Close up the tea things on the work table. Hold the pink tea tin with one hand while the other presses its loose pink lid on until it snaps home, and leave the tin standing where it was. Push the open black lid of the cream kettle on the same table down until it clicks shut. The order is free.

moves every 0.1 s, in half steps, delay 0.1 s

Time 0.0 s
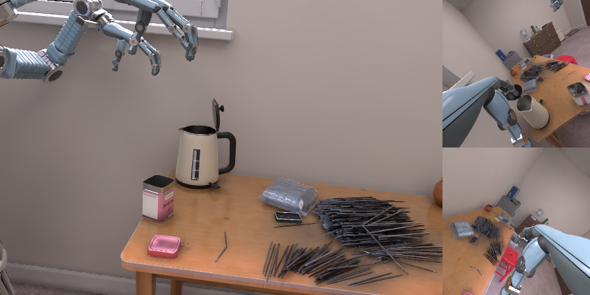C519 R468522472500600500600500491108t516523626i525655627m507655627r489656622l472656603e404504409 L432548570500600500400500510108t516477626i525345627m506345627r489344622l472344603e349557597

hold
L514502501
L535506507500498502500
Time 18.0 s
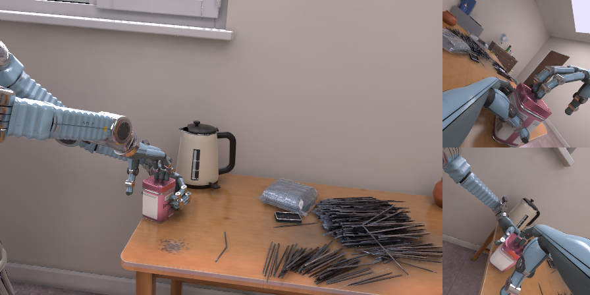C519 R456613492498600495543506590108t516523626i525657627m506659626r488655623l472656603e408544398 L465631509457521412410500544079t516462628i525367627m506367627r489367622l472370606e385598551

R501460496i500495502m500490505 Lt499502501i500497500m501497501r499497500l500498500
R497428487i500499500e500444498 L500498500t500501500i500495500m500495500r500495500l500495500
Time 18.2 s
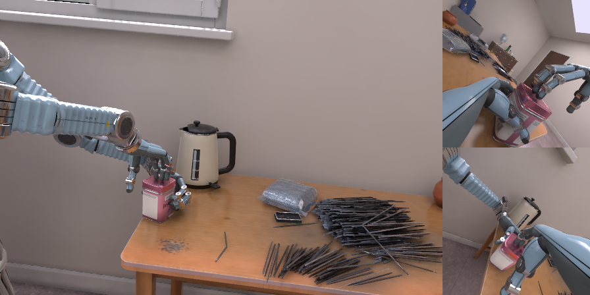C519 R456611492495599491543510590108t516523626i525654629m507653629r488655623l472656603e408542399 L465632509457521412410500544081t516463628i525366627m507366627r488366622l472370606e384598552

R486418466i500502499m500502499e488438472 Lt500512498i499482500m500479500r500482500l500480500
R477432445i500503498m500505497 L500494502t500513498i499485501l500478498
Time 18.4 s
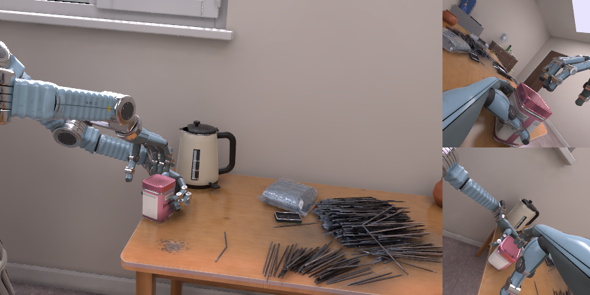C519 R456602490495599489543513589108t516523626i525653629m506649631r488655623l472656603e408537398 L465631509457521412410500544086t516465628i525363627m507362627r488362622l472365607e384598552

R477452445m500505497 L500478502i500487500r500489500l500484496
R480470456m500503498 L499460504t500505499i500494499r500494500l501498500
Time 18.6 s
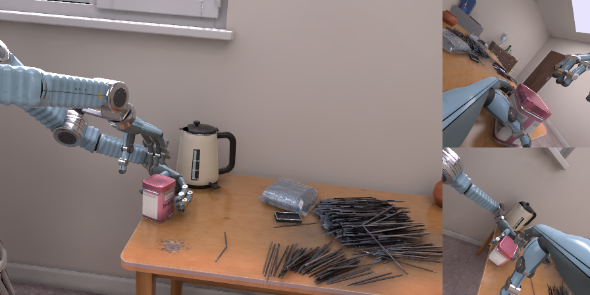C519 R453595483495599488543513589108t516523626i525655628m506653629r488655623l472656603e405531392 L465630509456521412410500544108t516474627i524349628m507346628r488349622l472347605e384598552

R489484477 L498438510l500499499
L497420512t501501499e471494540
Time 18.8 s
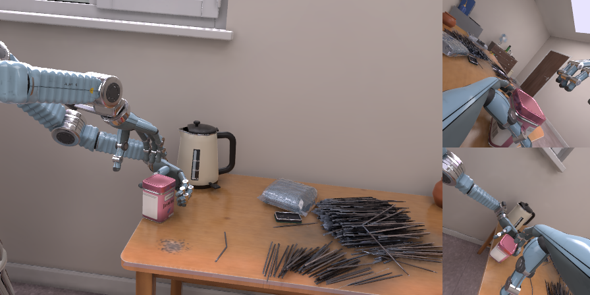C519 R451592479495599488543513589108t516523626i525655627m507655628r488655623l472656603e402529387 L465625510456521412410499544108t515476627i524346627m507345627r488346622l472346605e382598554

L493410513
L486410513
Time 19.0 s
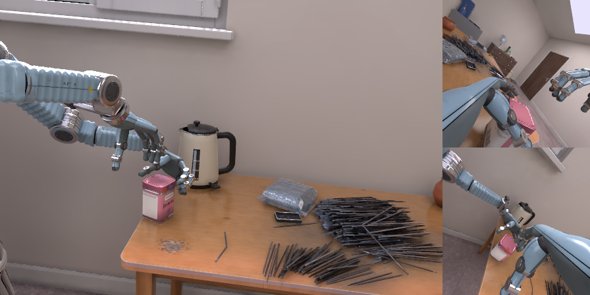C519 R451592479494599488543514589108t516523626i525655627m507655627r488655623l472656603e402529386 L465615511457521412410499544108t516477626i524345627m507345627r488344622l472345603e379598558

R498500500 L484410513
L483414512498498500500
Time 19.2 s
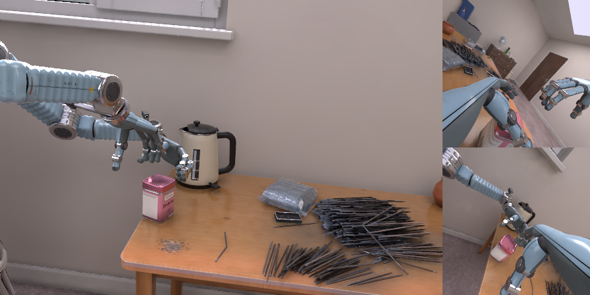C519 R451592479494599487543514589108t516523626i525655627m507655627r488655623l472656603e402529387 L463605513457521412410499544108t516476626i524345627m507345627r488344622l472344603e376597563

L485430511
L488450507
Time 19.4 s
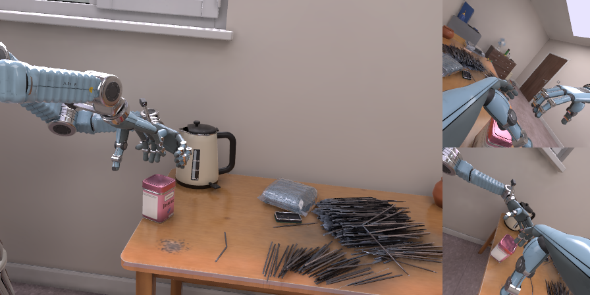C519 R451592479494599487543514589108t516523626i525655627m507655627r488655623l472656603e402529387 L461594514458521412410500543108t516476626i524345627m507345627r488344622l472344603e372594568

L493474502
hold
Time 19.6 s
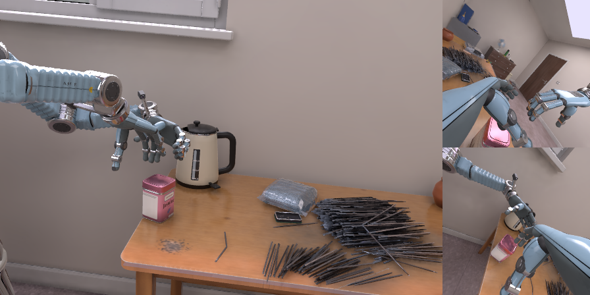C519 R451592479494599487543514589108t516523626i525655627m507655627r488655623l472656603e402529387 L460591515458521412410500543108t516476626i524345627m507345627r488344622l472344603e372594569

hold
hold
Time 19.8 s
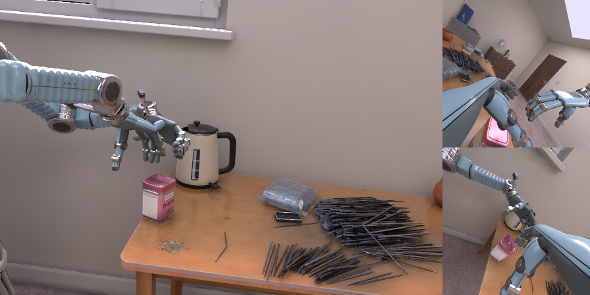C519 R451592479494599487543514589108t516523626i525655627m507655627r488655623l472656603e402529387 L460591515458521412410500543108t516476626i524345627m507345627r488344622l472344603e372593569

hold
hold
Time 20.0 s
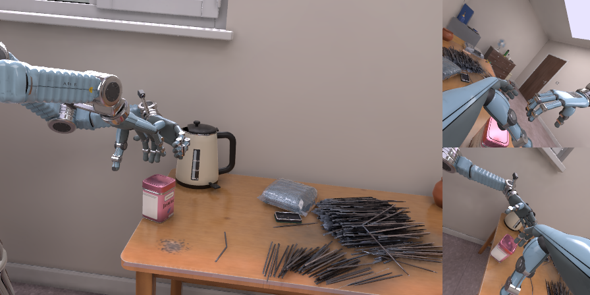C519 R451592479494599487543514589108t516523626i525655627m507655627r488655623l472656603e402529387 L460591515458521412410500543108t516476626i524345627m507345627r488344622l472344603e372594569

hold
hold
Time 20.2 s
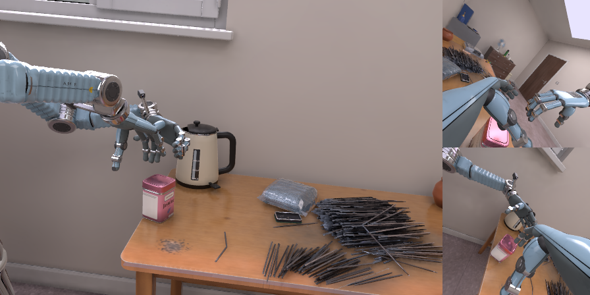C519 R451592479494599487543514589108t516523626i525655627m507655627r488655623l472656603e402529387 L460591515458521412410500543108t516476626i524345627m507345627r488344622l472344603e372594569

hold
hold
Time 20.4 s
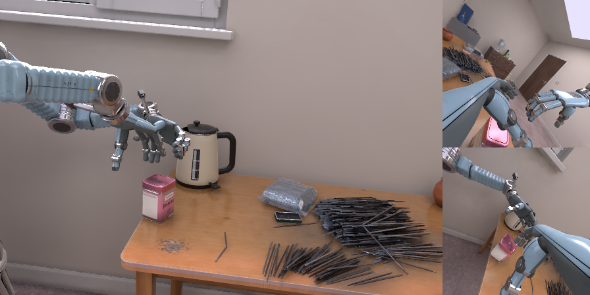C519 R451592479494599487543514589108t516523626i525655627m507655627r488655623l472656603e402529387 L460591515458521412410500543108t516476626i524345627m507345627r488344622l472344603e372594569

hold
hold
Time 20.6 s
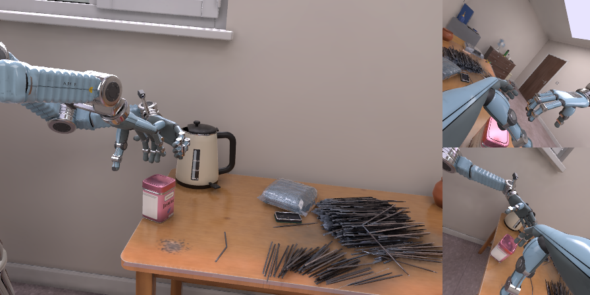C519 R451592479494599487543514589108t516523626i525655627m507655627r488655623l472656603e402529387 L460591515458521412410500543108t516476626i524345627m507345627r488344622l472344603e372594569

done
